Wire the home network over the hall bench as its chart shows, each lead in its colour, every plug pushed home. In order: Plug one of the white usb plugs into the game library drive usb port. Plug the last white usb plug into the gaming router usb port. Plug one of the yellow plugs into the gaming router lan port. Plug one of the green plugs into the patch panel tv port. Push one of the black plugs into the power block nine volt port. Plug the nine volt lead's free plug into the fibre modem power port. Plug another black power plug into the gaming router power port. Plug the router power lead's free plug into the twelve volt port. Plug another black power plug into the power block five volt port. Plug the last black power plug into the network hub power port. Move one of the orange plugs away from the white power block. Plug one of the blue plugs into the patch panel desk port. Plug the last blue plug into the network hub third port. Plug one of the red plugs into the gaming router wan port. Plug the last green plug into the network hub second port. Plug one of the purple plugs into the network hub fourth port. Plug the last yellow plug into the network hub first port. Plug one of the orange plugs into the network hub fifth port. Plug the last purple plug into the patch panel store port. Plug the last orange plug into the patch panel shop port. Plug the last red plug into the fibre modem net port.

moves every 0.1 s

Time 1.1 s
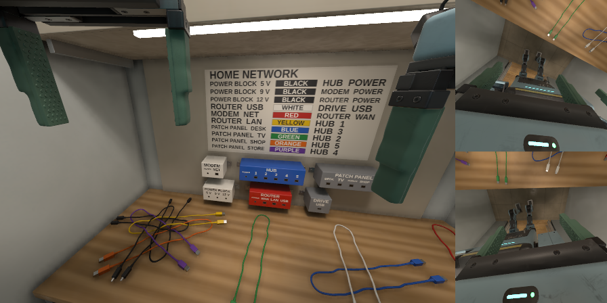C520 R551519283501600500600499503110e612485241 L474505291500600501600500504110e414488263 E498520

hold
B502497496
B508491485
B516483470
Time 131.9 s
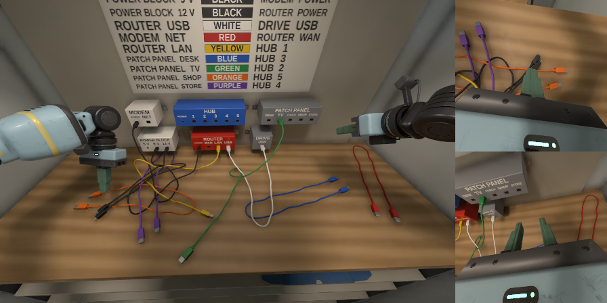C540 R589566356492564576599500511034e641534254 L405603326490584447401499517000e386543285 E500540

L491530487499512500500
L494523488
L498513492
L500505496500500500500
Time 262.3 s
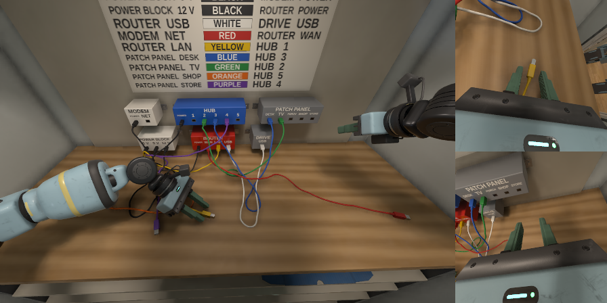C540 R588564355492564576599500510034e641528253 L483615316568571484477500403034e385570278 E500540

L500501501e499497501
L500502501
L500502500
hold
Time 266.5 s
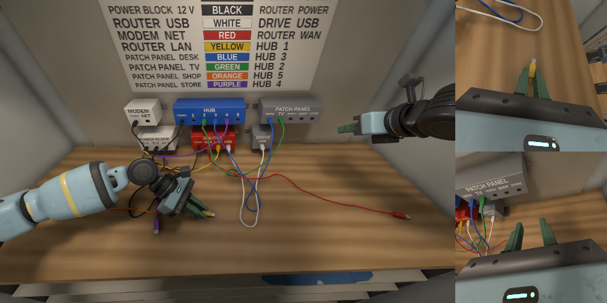C540 R588564355492564576599500510034e640528253 L483616316569571484477500403012e385570279 E500540

L487480503
L481467506
L475460506e486478493
L468456508499499500500e484475491
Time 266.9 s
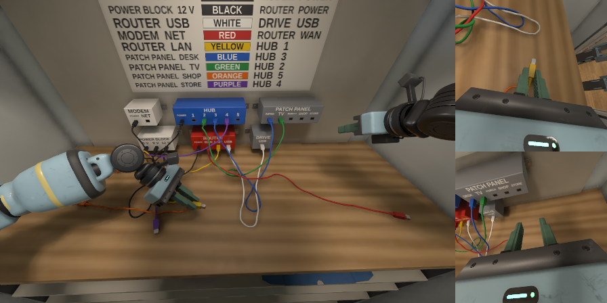C540 R588564355492564576599500510034e640528253 L475604318568571484477500403012e381564276 E500540

L466456511497496500500e485478491
L476464513489489501500e492483496
L489470514483482502500
L499477514480478501500
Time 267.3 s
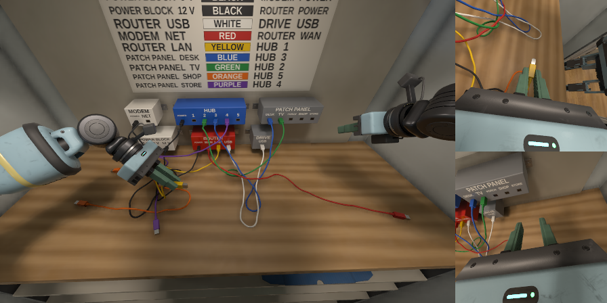C540 R589564355492564576599500510034e641528253 L465588323570570485493486401012e377556274 E500540

L503483513479477500500
L504485513479477497500
L504486514480477496500
L504487514481477494500
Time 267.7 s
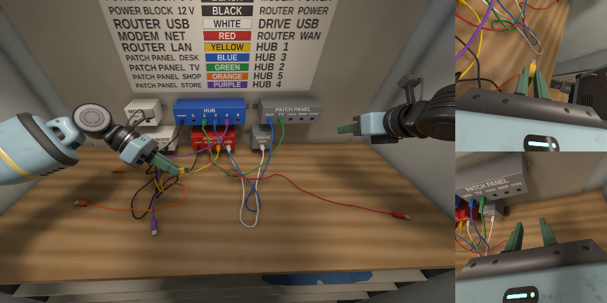C540 R588565355492564576599500510034e640528253 L466581329576564490525457413012e377555275 E500540

L504488514481477492500e496497496
L504490515482476490500
L504489516483476489500
L504490515483477488500
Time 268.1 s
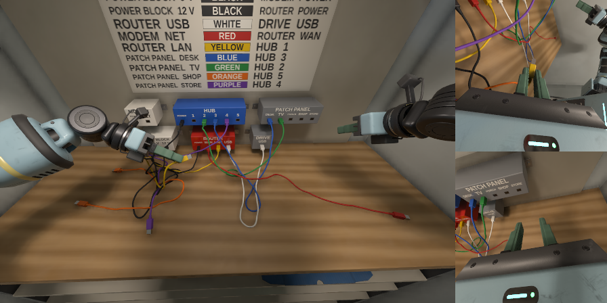C540 R588565355492564576599500510034e640528253 L468576336586552504544432441012e375554273 E500540

L503489516485477486500
L503489516486477485500
L502488516487477484500
L502487516489477482500e493500491
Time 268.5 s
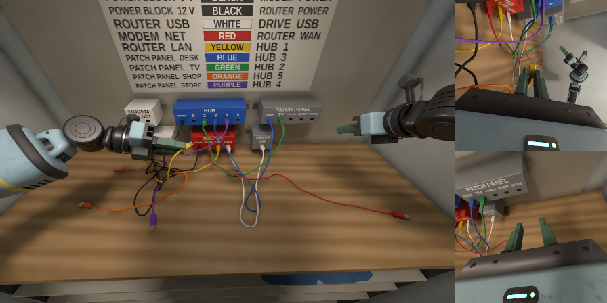C540 R588565355492564576599500510034e641528253 L470571343590535525541413473012e373556269 E500540

L501487517491476482500
L501486517492476481500
L501485517494477481500
L501488517496479482500
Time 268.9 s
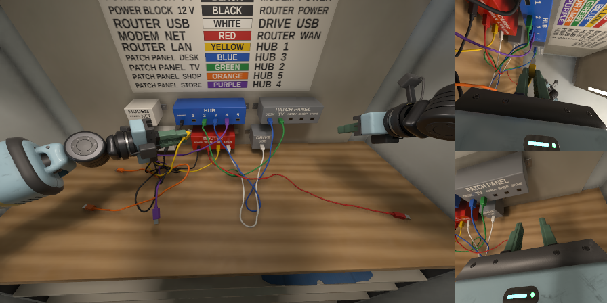C540 R588564355492564576599500510034e641528253 L470566349585518550524403494012e371554267 E500540

L500490517498481484500
L499499522499485487500
L499508527500490491500
L499514527500495495500
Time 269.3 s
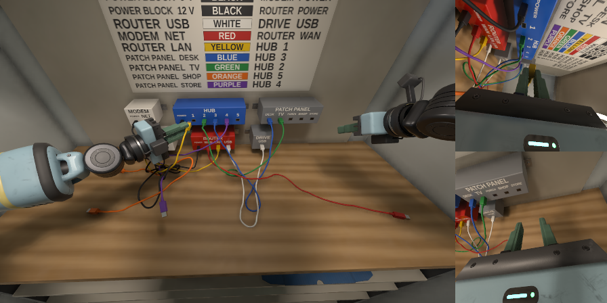C540 R588564355492564576599500510034e640528253 L470564358572502569503400500012e374552272 E500540

L499514523
L499511516
L500508511500499500500
L500505506
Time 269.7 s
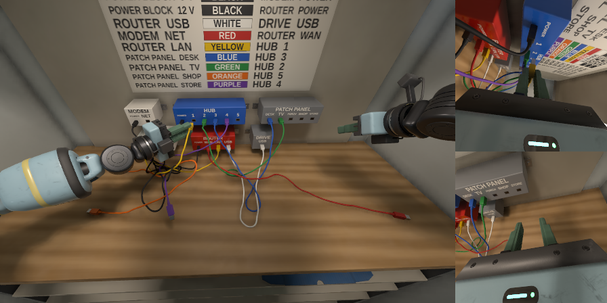C540 R588564355492564576599500510034e641528253 L470570367570500571501400500012e378560274 E500540

hold
hold
hold
hold
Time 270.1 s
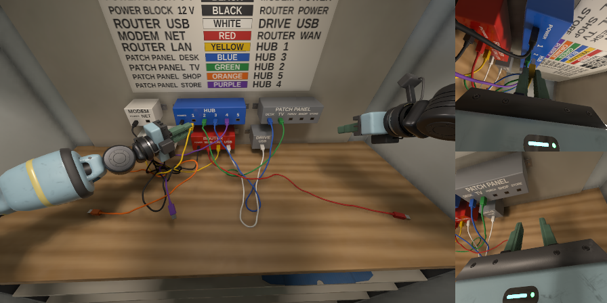C540 R588564355492564576599500510034e641528253 L470570367570500571501400500012e378561275 E500540

hold
hold
hold
hold
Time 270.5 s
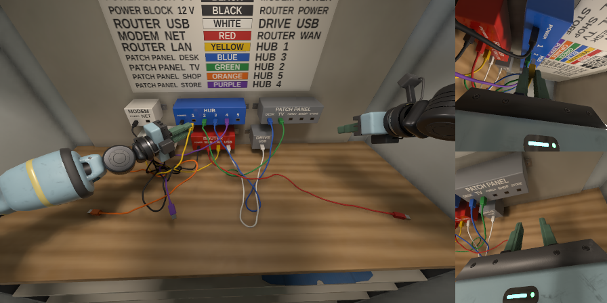C540 R588564355492564576599500510034e641528253 L470570367570500571501400500012e378561275 E500540

L500500502
L499502504499500499500
L499503505
L499503505
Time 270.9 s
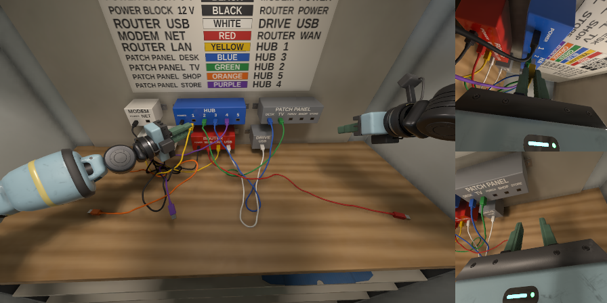C540 R588564355492564576599500510034e641528253 L470571368570500571500400500012e379563275 E500540

L500503504
L500502504
L499503505
L499503505
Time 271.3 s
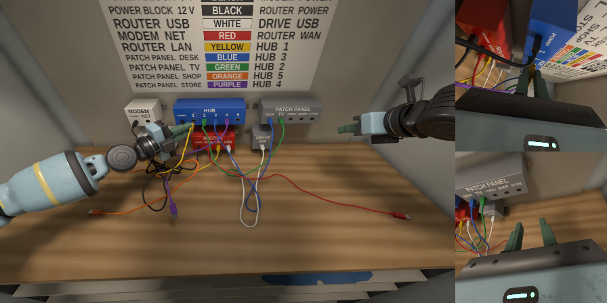C540 R588564355492564576599500510034e640528253 L469572370570500571500400500012e380566275 E500540

L499502505
L500501506
L500500506
L500500506
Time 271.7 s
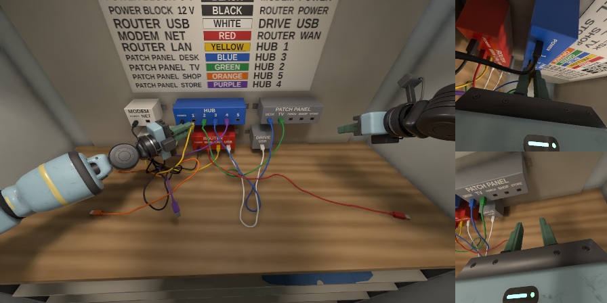C540 R588564355492564576599500510034e641528253 L469572373570500571500400500012e381569275 E500540

L500500506
L500501505
L500500505
L500500506
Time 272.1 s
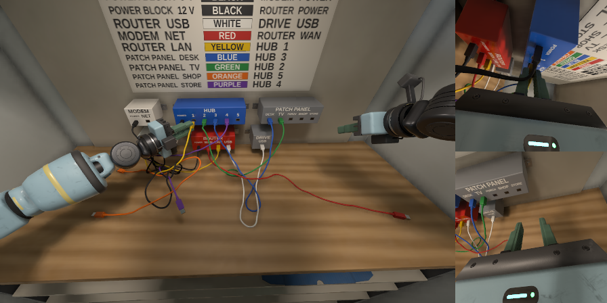C540 R588564355492564576599500510034e641528253 L469573374570500571500400500012e383572276 E500540

L500500506
L500500506
L500499507
L499500508
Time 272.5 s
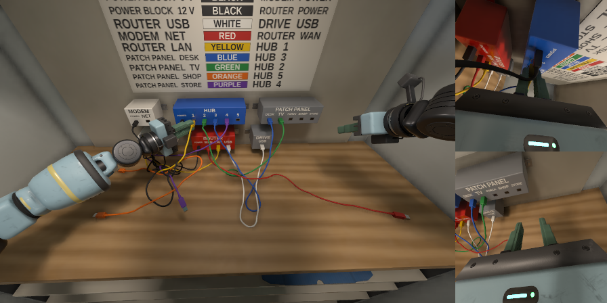C540 R588564355492564576599500510034e641528253 L470572377570500571500400500012e385574277 E500540

L499500509
L499500510
L499501510
L498501511
